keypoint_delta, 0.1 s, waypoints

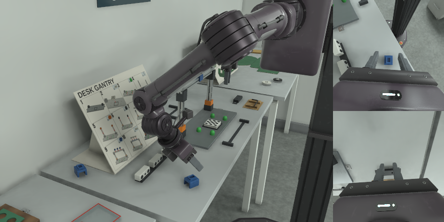R 337 526 1680, 0 100 0, 46 0 89, 24. L 92 536 872, 53 78 34, 52 1 -85, 56. Base. Camera 1399, 1 39 92, 100 -2 0

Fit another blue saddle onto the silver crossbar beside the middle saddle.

R500500501500500500500500500 L498524489503497510497498506 B500500500
